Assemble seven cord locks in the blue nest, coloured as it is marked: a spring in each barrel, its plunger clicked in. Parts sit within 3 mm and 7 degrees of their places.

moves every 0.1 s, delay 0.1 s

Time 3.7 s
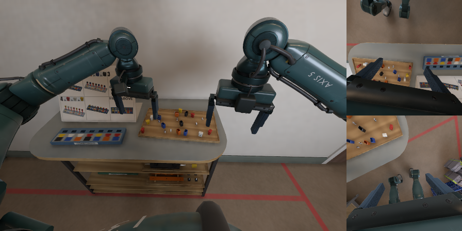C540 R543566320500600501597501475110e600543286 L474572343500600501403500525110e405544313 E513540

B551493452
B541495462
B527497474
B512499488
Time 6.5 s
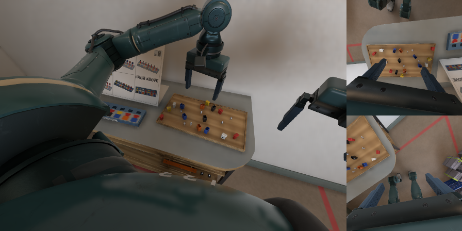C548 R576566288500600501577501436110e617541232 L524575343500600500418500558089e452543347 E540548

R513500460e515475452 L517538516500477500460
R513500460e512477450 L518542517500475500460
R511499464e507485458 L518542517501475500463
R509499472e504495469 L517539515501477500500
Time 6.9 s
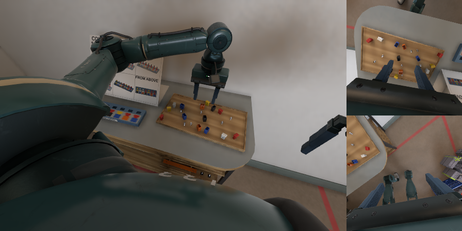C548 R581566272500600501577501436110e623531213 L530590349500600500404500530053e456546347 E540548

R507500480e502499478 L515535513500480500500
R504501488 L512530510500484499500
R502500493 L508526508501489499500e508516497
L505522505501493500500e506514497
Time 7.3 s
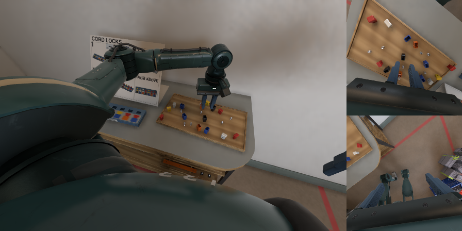C548 R584566263500600501577501436110e624530202 L537605355500600499400500500025e462552346 E540548

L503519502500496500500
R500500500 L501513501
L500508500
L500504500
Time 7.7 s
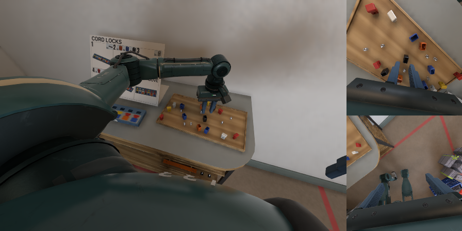C548 R584566262500600501577501436110e624530201 L538613356500600500400500493025e464557345 E540548

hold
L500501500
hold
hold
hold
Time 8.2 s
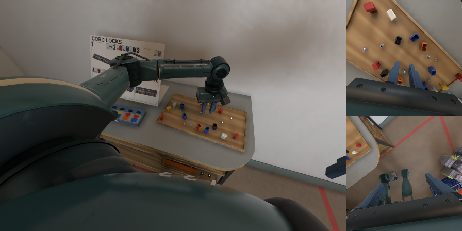C548 R584566262500600501577501436110e625530201 L538614356500600500400500494025e464557345 E540548

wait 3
L503500496
L506500490500501500500
L513501481500503500500
L517502476500504500500
L517502477500504500500
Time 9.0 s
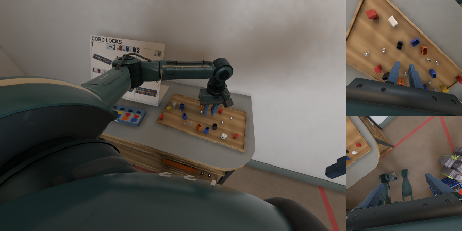C548 R584566262500600501577501436110e625530201 L541614352500600500400500495025e466558345 E540548

L514501481500503500500
L509500488500502500500
L505500493
L502501497
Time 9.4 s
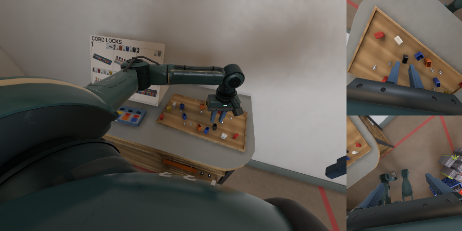C548 R584566262500600501577501436110e625530201 L547615344500600500400500500025e471559344 E540548

hold
L500501500
hold
L500501500
hold
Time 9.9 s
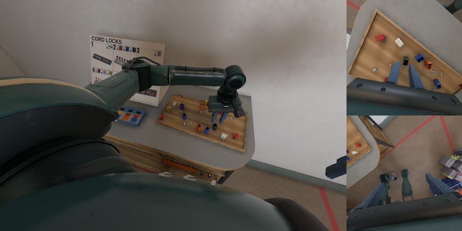C548 R584566262500600501577501436110e625530201 L547615343500600500400500500025e472560343 E540548

hold
hold
L499504499
L497509497
L497512497
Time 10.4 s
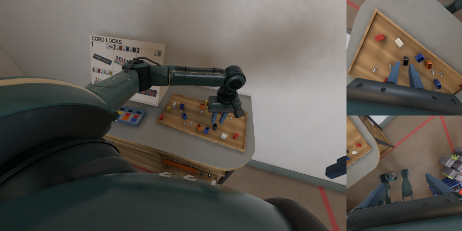C548 R584566262500600501577501436110e625530201 L547616343500600500400500500025e472560343 E540548

L499512499
L500509500
L500507500
L500504500
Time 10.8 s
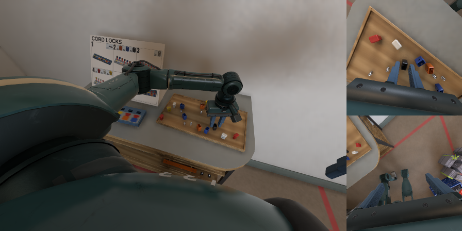C548 R584566262500600501577501436110e625530201 L546621342500600500400500500025e471562343 E540548

hold
hold
L500500500500500500475
hold
hold
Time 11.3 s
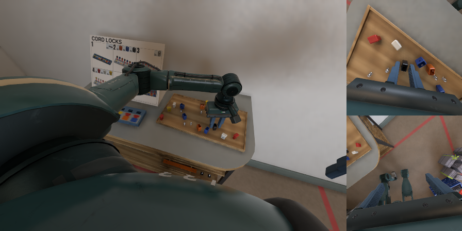C548 R584566262500600501577501436110e625530201 L546622342500600500400500500023e471563343 E540548

hold
L500499500
L500495500
L500489500
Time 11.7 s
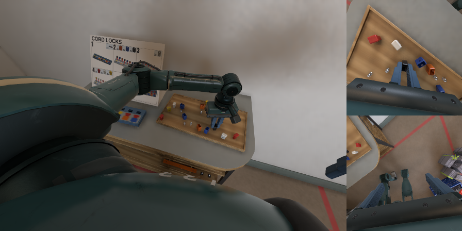C548 R584566262500600501577501436110e625530201 L546622342500600500400500500014e471563343 E540548

L500482500
L500478500e500486504
L500480500e500488503
L500486500
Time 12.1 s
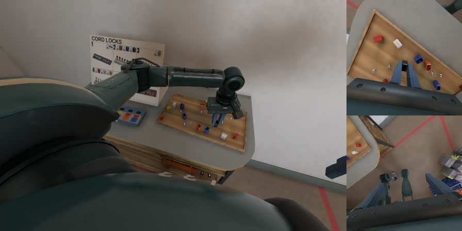C548 R584566262500600501577501436110e625530201 L546616342500600500400500500014e471559344 E540548

L500493500
L500498500
hold
hold
L495496501500502500500
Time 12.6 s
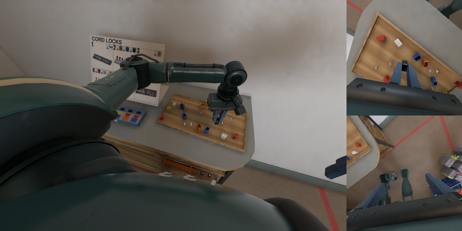C548 R584566262500600501577501436110e625530201 L546612342500600500400500500014e471558344 E540548

L489493503500504500500
L479492506500507500500
L470493508500510500500
L459496511499514500500
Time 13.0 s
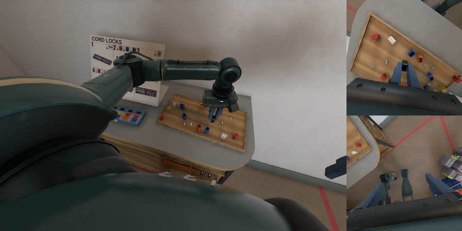C548 R584566262500600501577501436110e624530201 L540609344500600500400500508014e467557345 E540548

L450499513499517500500
L443500515499520500500
L438500516500521500500
L436500516500522500500
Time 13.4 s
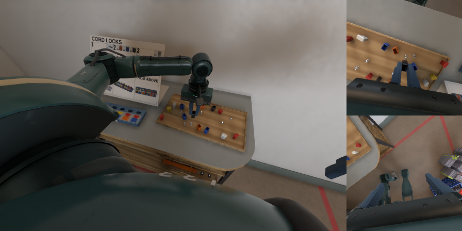C548 R584566262500600501577501436110e625530201 L522608349500600500404501529014e446555345 E540548

L436500516500522500500
L436500517500522500500
L436501517500522500500
L436500518500522500500
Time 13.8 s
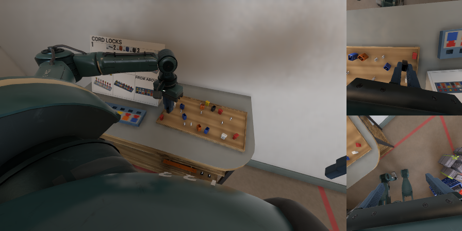C548 R584566262500600501577501436110e625530201 L491608357501600500421500561014e422549337 E540548

L437500517500522500500
L436500518500522500500
L437500517500522500500
L437500518501522500500
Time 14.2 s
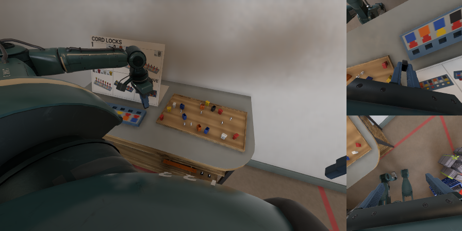C548 R584566262500600501577501436110e625530201 L465608364501600500444501583014e404541325 E540548

L436500518501523500500e479487475
L436500517501523501500e483491477
L436500517501522500500
L436500518501522500500
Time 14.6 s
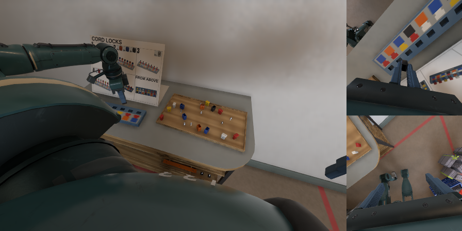C548 R584566262500600501577501436110e625530201 L438608371500600500473500596014e395535313 E540548

L435500518500522501500
L439500517500522501500
L443500515501520501500
L449500514501518500500
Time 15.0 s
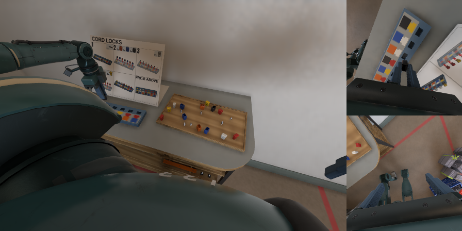C548 R584566262500600501577501436110e625530201 L412608378500600499504501600014e392533309 E540548

L457501512501515500500
L468504509500512501500
L477507507500509501500
L486511504500506501500
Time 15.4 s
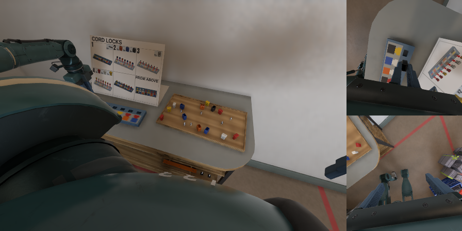C548 R584566262500600501577501436110e625530201 L396609382500600500522500598014e393534310 E540548

L491513502
L496511501
L499508500
hold
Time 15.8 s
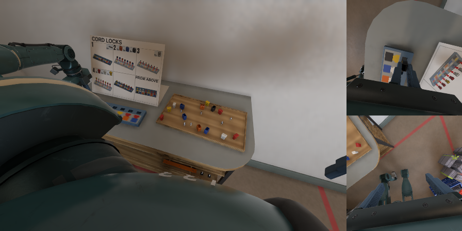C548 R584566262500600501577501436110e625530201 L392614383500600500527500596014e394535312 E540548

L500502500
hold
hold
hold
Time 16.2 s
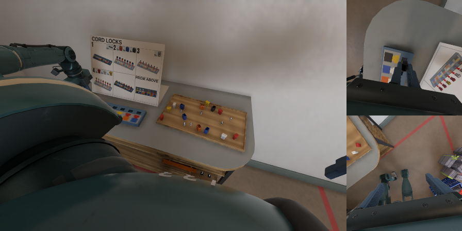C548 R584566262500600501577501436110e625530201 L392615383500600500527500596014e394535313 E540548

L501502499500501500500
L501504499
L500507499500501500500
L500508500
L500507500
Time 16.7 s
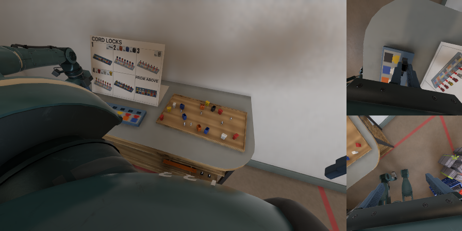C548 R584566262500600501577501436110e625530201 L392617383500600500528500596014e395535313 E540548

L500506500
L500507500
L500507500
L500508500
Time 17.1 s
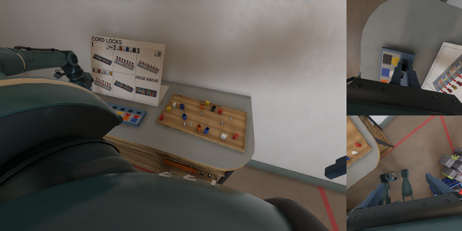C548 R584566262500600501577501436110e625530201 L392620383500600500528500596014e395536314 E540548

L500508500
L500507500
L500504500
L500503500
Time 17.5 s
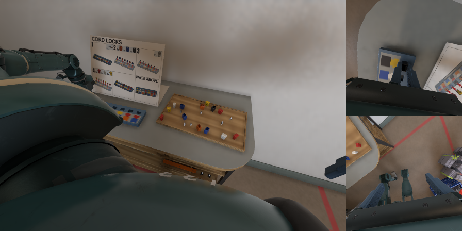C548 R584566262500600501577501436110e625530201 L392622383500600500528500596014e396537315 E540548

hold
hold
L500503500500500500514
L500503500500500500511
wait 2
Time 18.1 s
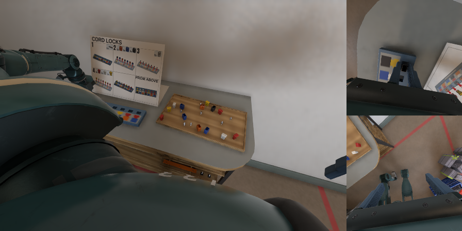C548 R584566262500600501577501436110e624530201 L392623383500600500528500596023e396537315 E540548

L500496500
L500491500
L503484500
L508478499500501500500
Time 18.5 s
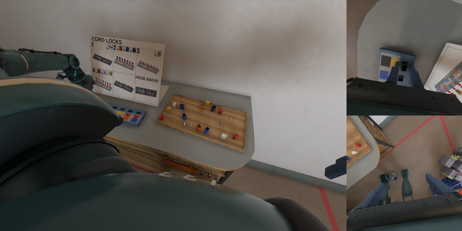C548 R584566262500600501577501436110e625530201 L392622383500600500528500596025e396536314 E540548

L517476499500502500500
L527477498500503500500
L538483497500504499500
L548490496500505499500e500502501
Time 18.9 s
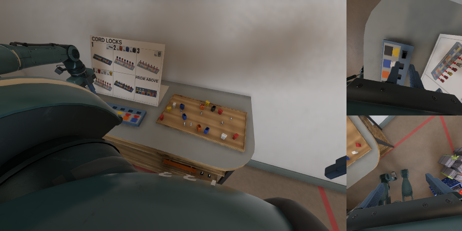C548 R584566262500600501577501436110e625530201 L399612383499600500531500595025e394534311 E540548

L557496495499505500500e503506505
L563499495499506500500
L567500495500506499500
L567501494500507499500
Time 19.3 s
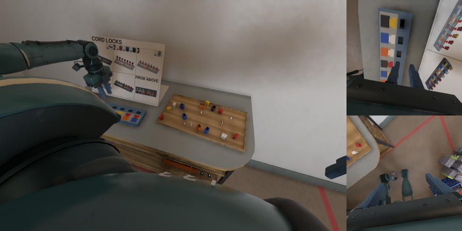C548 R584566262500600501577501436110e625530201 L418609381499600500536500593025e395535313 E540548

L567501494499507500500
L568500494499507500500
L567500494500506500500
L567500494500506500500
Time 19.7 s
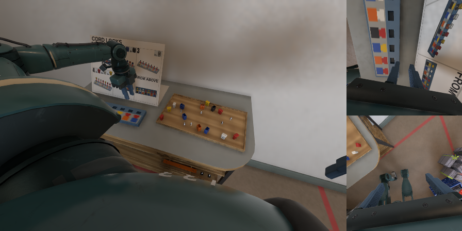C548 R584566262500600501577501436110e625530201 L450609379500600500547500589025e402540322 E540548

L568500495500507500500
L566500495500507500500
L564500495500506499500e542510526
L562500495500506499500
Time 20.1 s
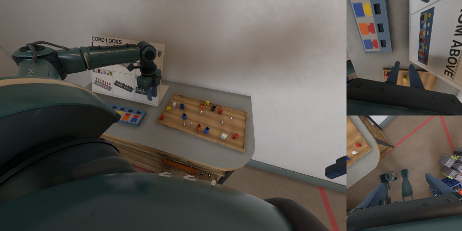C548 R584566262500600501577501436110e624530201 L478609377499600500555500584025e416547334 E540548

L556500496500506500500
L548500496500505500500
L539502497500504500500
L530505498501503500500
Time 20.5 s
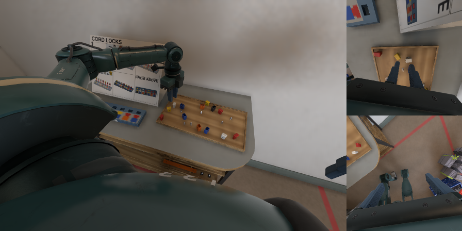C548 R584566262500600501577501436110e624530201 L501609375500600500561501579025e434550342 E540548

L520510499
L512513499500501499500
L505513500
L501509500
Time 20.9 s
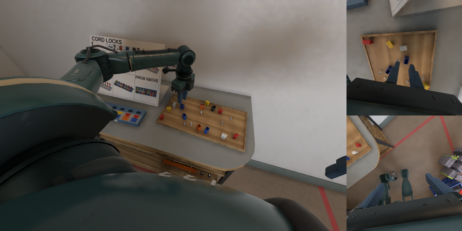C548 R584566262500600501577501436110e624530201 L511613374500600500563500577025e442552344 E540548

L500506500
L500503500
hold
L500500500
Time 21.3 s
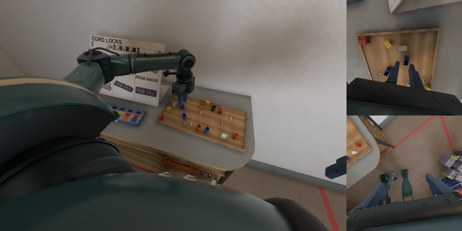C548 R584566262500600501577501436110e625530201 L511616374500600500564500577025e442554344 E540548

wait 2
L500505503500501500500
L500509505
L500512504
L500511501
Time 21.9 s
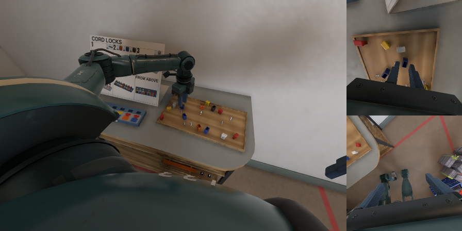C548 R584566262500600501577501436110e625530201 L511618375500600500564500577025e443554344 E540548

L500509500
L500507500
L500504500
L500502500
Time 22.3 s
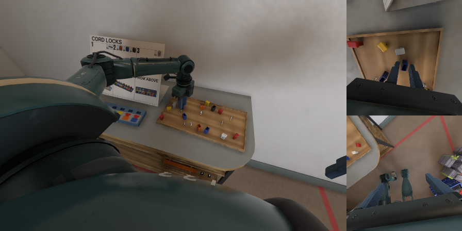C548 R584566262500600501577501436110e625530201 L511622375500600500564500577025e444556344 E540548

hold
L500500500500500500475
hold
hold
hold
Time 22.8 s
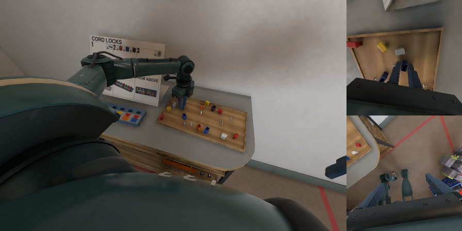C548 R584566262500600501577501436110e625530201 L511622375500600500564500577016e444556344 E540548

hold
hold
L500497500
L500492500
L500485500
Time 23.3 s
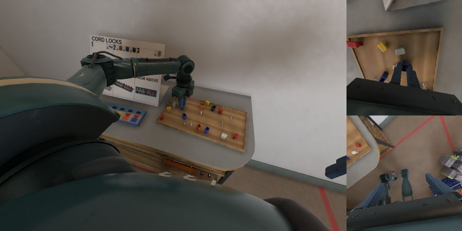C548 R584566262500600501577501436110e624530201 L511621375500600500564500577014e444556344 E540548

L500480500
L500479500e499489502
L500483500
L500489500
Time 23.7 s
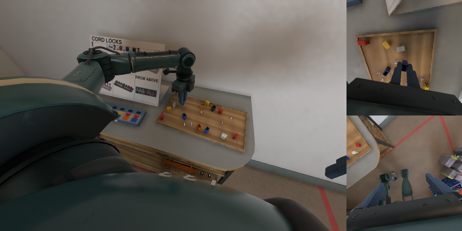C548 R584566262500600501577501436110e625530201 L511614375500600500564500577014e443553344 E540548

hold
L500499500
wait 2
L496496500
L490493499500499500500
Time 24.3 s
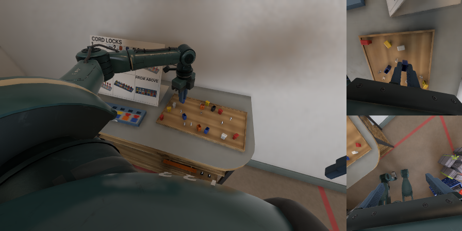C548 R584566262500600501577501436110e625530201 L511612375500600500564500577014e443552344 E540548

L480493499500498500500
L470497498500497500500
L460499498500495500500
L453500498500494500500
